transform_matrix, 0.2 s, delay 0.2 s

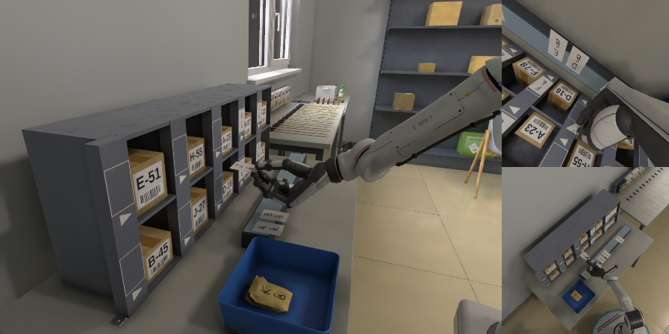R 700 -87 171, 96 19 21, 21 3 -98, 1, tips 22 54 176, 33 76 177, 9 76 178, -14 58 91, -30 55 82. Base. Camera 318 597 485, 48 -80 -36, -85 -52 1
matrix: 0.195 0.205 0.959 0.700 -0.981 0.029 0.194 -0.087 0.012 -0.978 0.207 0.171; gripper: 0.001; thumb: 0.022 0.054 0.176; index: 0.033 0.076 0.177; middle: 0.009 0.076 0.178; ring: -0.014 0.058 0.091; little: -0.030 0.055 0.082
base: 0.000 0.000 0.000

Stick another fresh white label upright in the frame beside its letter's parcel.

matrix: 0.194 0.205 0.959 0.700 -0.981 0.028 0.192 -0.086 0.013 -0.978 0.206 0.172; gripper: 0.000; middle: 0.009 0.077 0.177; ring: -0.014 0.057 0.092; little: -0.030 0.055 0.083
base: -0.023 0.108 0.000
